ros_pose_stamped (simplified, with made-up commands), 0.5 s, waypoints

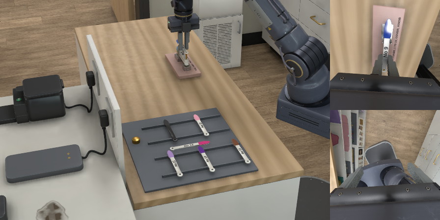R 251 -170 281, 0 0 -100, -31 -95 0, 110. L 567 205 99, 0 0 -100, -54 -84 0, 11. Base. Camera -666 1672 1000, 57 -63 -53, -75 -66 -2
right_pose: {position: {x: 0.2514, y: -0.1697, z: 0.2809}, orientation: {x: -0.988, y: 0.155, z: 0.002, w: 0.002}}
right_gripper: {position: 0.1100}
left_pose: {position: {x: 0.5666, y: 0.2048, z: 0.0988}, orientation: {x: -0.959, y: 0.282, z: 0.001, w: 0.001}}
left_gripper: {position: 0.0112}
base: {forward: 0.0000, left: 0.0000, turn_left: 0.000}

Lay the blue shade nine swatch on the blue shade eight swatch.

right_pose: {position: {x: 0.2514, y: -0.1697, z: 0.2809}, orientation: {x: -0.988, y: 0.155, z: 0.002, w: 0.001}}
left_pose: {position: {x: 0.5662, y: 0.2045, z: 0.0736}, orientation: {x: -0.959, y: 0.282, z: 0.001, w: 0.001}}
left_gripper: {position: 0.0262}
